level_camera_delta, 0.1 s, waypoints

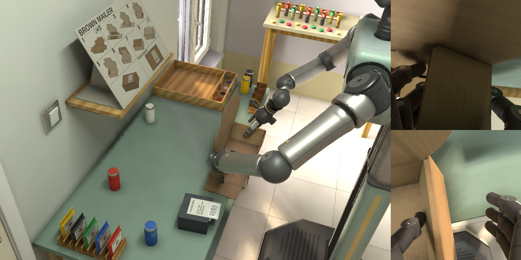R 310 1173 1464, -44 88 18, 48 7 87, 83, tips 0 -51 145, 23 50 146, 0 50 146, -23 50 147. L 181 1190 1281, 17 57 80, -98 3 19, 48, tips 0 40 144, 23 -49 145, 0 -26 146, -23 -26 146. Base. Camera 2023, 3 63 77, 100 -4 0

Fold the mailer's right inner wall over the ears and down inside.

R490516499506488482497t500502500i500500500m500500500r500500500 L502516493499500505486t500493499i500513501m500500500r500500500 B500500500
